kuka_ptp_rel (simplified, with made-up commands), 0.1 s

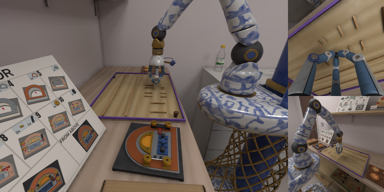R joints 10 23 -12 119 7 38 -58, 428 -140 66, 1 -1 -100, 86 52 0, 9, tips 0 -12 146, 11 7 146, -11 6 146. Torso joints 550. Base. Camera 451 669 348, 5 -90 -42, -100 -6 1

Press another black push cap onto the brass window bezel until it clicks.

PTP_REL {A1 -3.66, A2 -0.64, A3 0.63, A4 1.13, A5 -0.52, A6 -0.56, A7 4.58}
GRIP(0.0)
